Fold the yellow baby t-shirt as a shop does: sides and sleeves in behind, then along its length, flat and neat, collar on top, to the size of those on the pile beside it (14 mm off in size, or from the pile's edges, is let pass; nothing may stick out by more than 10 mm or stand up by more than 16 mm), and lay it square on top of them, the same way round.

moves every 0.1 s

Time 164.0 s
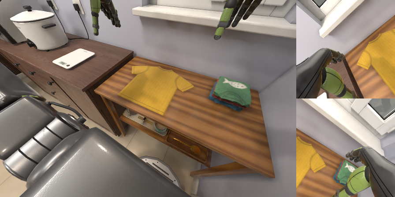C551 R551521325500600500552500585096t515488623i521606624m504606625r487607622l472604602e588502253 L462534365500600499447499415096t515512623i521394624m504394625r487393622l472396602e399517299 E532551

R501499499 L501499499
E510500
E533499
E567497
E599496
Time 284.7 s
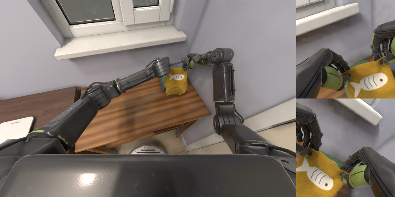C558 R561607371480597513476483595003t516540623i521557626m504558625r488551622l472554609e586605279 L536608366539589524511522403004t516460622i521440624m505440625r488444621l472442609e449586302 E500557

hold
hold
R498502504499500500500 L498502504499500500500
R496505509498500499500 L497505510498501500500
R496506511497499499500 L496506512498501500500
R496506511498499499500 L496506511498501500500
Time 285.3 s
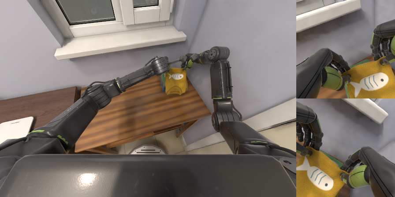C558 R560610375481598509475486596003t516540623i521557626m504558625r488551622l472554609e584603282 L535611370539590521510519402004t516460622i521440624m505440625r488444621l472442609e449585302 E500557

R497506510498500499500 L496506510498501500500
R497506509498500499500 L496506510498501500500
R497506509498500499500 L497507510498501499500
R497506509498500499500 L497507509498501499500
R497507508498500499500 L496507508498501500500t500492497
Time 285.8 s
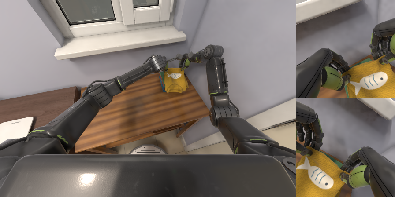C558 R559614381482598504475491596003t516540623i521557625m504558625r488551622l472554609e582600287 L534615376539590516508514401004t516460622i521440624m505441625r488444621l472442609e451584303 E500557

R497507508 L497507508498501500500
R497507507499499499500 L497507508
R497506507498499499500 L497507507498501500500
R497505507498500499500 L497506507
R498506506498500499500 L497505507498500500500
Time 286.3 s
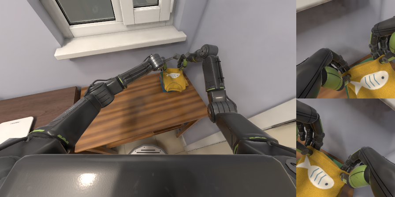C558 R558618385484599501474495596003t516540623i521557625m504558625r488551622l472554609e579597291 L533619380539591513506511401004t516460622i521440624m505441625r488444621l472442609e453583303 E500557

R498506506 L498506506498501500500e504493503
R498505506499500500500 L498505505e502492504
R498504505499500500500 L497504505499500500500e503493503
R497503504499500499500 L498504504499500499500e504493503
R497504503499500499500 L498504504499501500500e504493502
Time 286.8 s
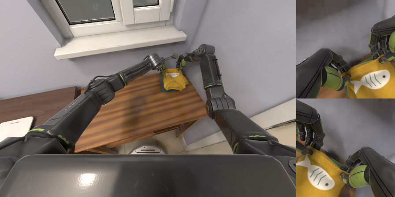C558 R557622388484599498473498596003t516540623i521557625m504558625r488551622l472554609e577594294 L532623384540591509505508400004t516460622i521440624m505441625r488444621l472442609e454580305 E500557

R498503503499500499500 L498502503499501500500e505494502
R499501502 L499501501e504496501
R499499500500500500500
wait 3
L498499499
hold
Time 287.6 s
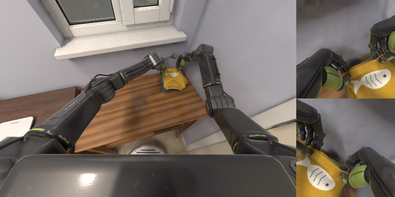C558 R557623390485599497473499596003t516540623i521557625m504558625r488551622l472554609e576592295 L532624385540591508504507400004t516460622i521440624m505441625r488444621l472442609e455578305 E500557

R499499499 L498499499
R498499499 L497499500e500495502
R497499499 L497499500e499493503
R496499499 L496499501e499494503
R496500499 L496500500e499495502
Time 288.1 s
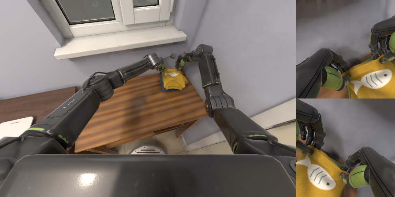C558 R556623390485599497473499596003t516540623i521557625m504558625r488551622l472554609e576592295 L531624385539592508504507400004t516460622i521440624m505441625r488444621l472442609e454576306 E500557

R497499499 L496499501
R497500499 L496499501
R497500499 L496500500
R497500499 L496499500
R497499499 L497499500
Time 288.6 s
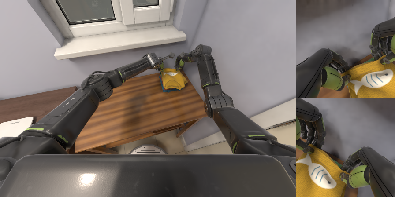C558 R555624390485599497473499596003t516540623i521557625m504558625r488551622l472554609e575593295 L530625386540591508504507400004t516460622i521440624m505441625r488444621l472442609e453575306 E500557

R497499499 L497499500
L498499500
hold
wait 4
R498498498
hold
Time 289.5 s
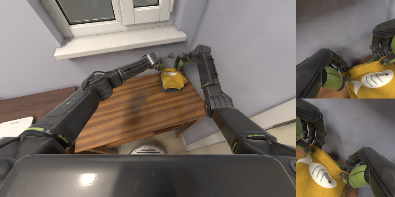C558 R554624390485599497473499596003t516540623i521557625m504558625r488551622l472554609e575593295 L529625387540591508504507400004t516460622i521440624m505441625r488444621l472442609e453575306 E500557

hold
hold
R499499501t500510497r500501500
R499499502t500502499i500498499m500500499r500506500l500505500
R499498502t499493500i500505500m500505500r500508499l500510500
Rt499491501i500506500r500510500l500508500
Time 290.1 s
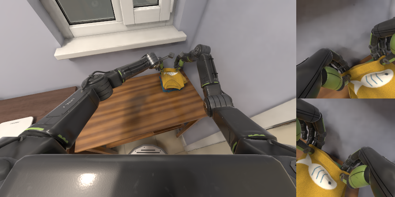C558 R554624391485599497473499596006t516538624i521559625m504560625r488556621l472559609e574592296 L529625387540591508504507400004t516460622i521440624m505441625r488444621l472442609e453575306 E500557

R500495499t499488501i500508500m500507501r500510500l500508500
R500492498m500505500l500507500
R501489498501500500500t500496500i500503500m500503500r500504500
R501488498502500500500i500501500m500501500r500502500
R500487497502500500500
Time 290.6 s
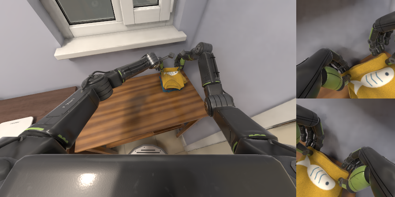C558 R555620391485599499473497596024t515527624i521566625m504566625r487567621l472569609e575592296 L529625387540591508504507400004t516460622i521440624m505441625r488444621l472442609e453575306 E500557

R500487496502500500500t500498500i500502500m500502500r500502500l500502500
R502488496503501500500
R503490495504501500500t500495500i500505500m500505500r500505500l500505500
R504492493505501500500
R505492492507502500500t500495500i500505500m500505500r500505500l500505500
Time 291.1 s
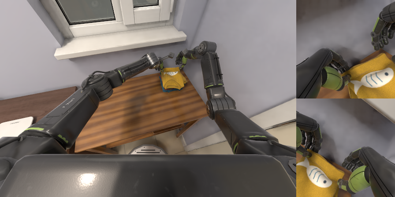C558 R557615389485599505475491596033t515523624i521571625m504571625r487571621l472573609e578595293 L529625387540591508504507400004t516460622i521440624m505441625r488444621l472442609e453575306 E500557

R506494490507502500500t500496500i500504500m500504500r500504500l500504500
R506494488507502500500t500495500i500505500m500505500r500505500l500505500
R506495487507502500500t500495500i500505500m500505500r500505500l501505500
R506496486508502500500t500495500i500504500m500505500r500505500l501505500
R506498487508502500500t500494500i500505500m500505500r500505500l500505500
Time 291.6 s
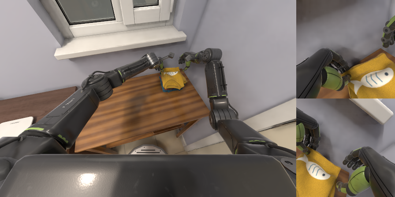C558 R560612383485597520479477595047t515516624i521578625m504578625r487579622l473581609e582603283 L529625387540591508504507400004t516460622i521440624m505441625r488444621l472442609e453575306 E500557

R506500487507502500500i500505500m500504500r500505500l500504500
R505501488506501500500t501495500i500505500m500505500r500505500l500504500
R504503489506501500500t501495500i500504500m500505500r500504500l500504500
R503504489506502500500t500495500i500504500m500504500r500504500l501501500
R503505489506502500500t500495500i500505500m500504500r500504500l500504499
